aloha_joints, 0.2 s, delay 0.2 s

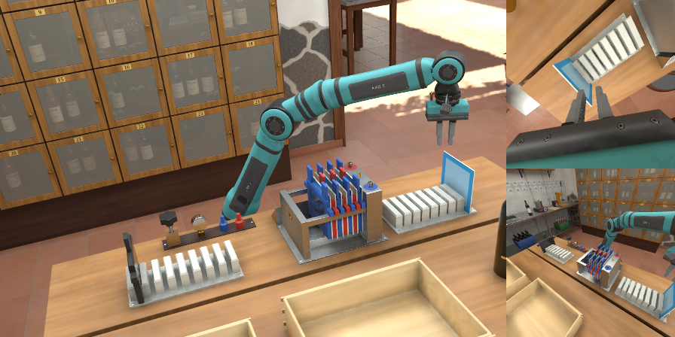R joints -62 22 53 0 105 -105, 430 693 1133, 0 0 -100, -22 -98 0, 20. Base. Camera 1771 101 1829, -89 1 -46, 7 99 -12
[-1.083, 0.380, 0.927, -0.005, 1.829, -1.840, 0.18, 0.000, 0.000, 0.000]

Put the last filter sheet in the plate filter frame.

[-1.108, 0.435, 0.934, -0.003, 1.770, -2.206, 0.18, 0.000, 0.000, 0.000]
